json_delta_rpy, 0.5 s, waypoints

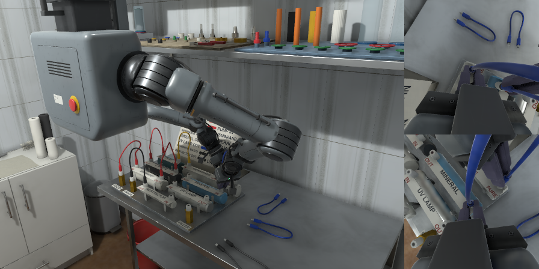R 458 -97 946, 28 52 -81, 87 -49 -1, 12. L 551 -83 944, 15 -57 -81, -96 -26 0, 13. Base. Camera -455 -840 1615, 69 64 -35, 67 -74 -3

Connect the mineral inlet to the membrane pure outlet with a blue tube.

{"right": {"position": {"x": -8.8, "y": -2.1, "z": -22.6}, "rotation": {"roll": -2.1, "pitch": 1.1, "yaw": -0.5}, "grip": 0.01}, "left": {"position": {"x": -9.4, "y": 7.0, "z": -23.7}, "rotation": {"roll": 2.1, "pitch": 1.1, "yaw": 0.3}, "grip": 0.00}, "base": {"forward": 0.2, "left": 0.1, "turn_left": 0.0}}
